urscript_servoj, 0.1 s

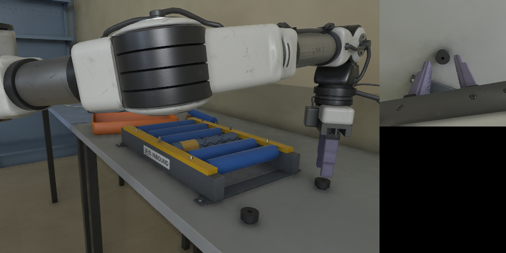R joints 59 98 -87 73 96 -96 -121, 807 -233 846, -1 -1 -100, -69 -72 1, 39. Torso joints 504. Base. Camera 342 -560 1043, 45 86 -24, 89 -46 2
servoj([1.0313, 1.7025, -1.5162, 1.2822, 1.6704, -1.6701, -2.1193])
rq_move(164)
set_torso([0.504])
set_base([0.000, 0.000, 0.0000])

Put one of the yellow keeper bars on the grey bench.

servoj([1.0174, 1.7659, -1.4907, 1.2725, 1.7251, -1.7149, -2.0093])
